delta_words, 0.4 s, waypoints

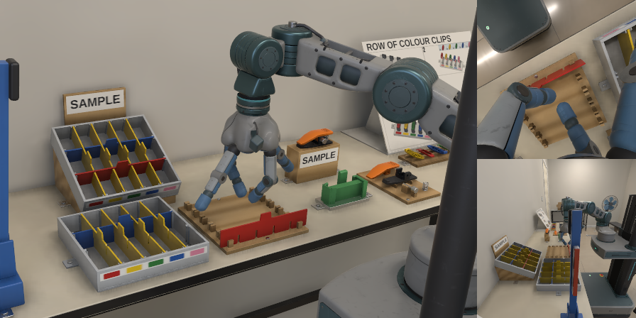R 42 532 1113, -1 100 0, -75 0 66, 9, tips 0 -14 157, 124 0 139, 0 14 157, -124 0 139. Camera 636, 2 39 92, 100 -5 0

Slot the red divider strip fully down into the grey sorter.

R right 36 down 15 away 5 cw 17 tipright 1 open 1t500501500i500500500m500500500r500500499
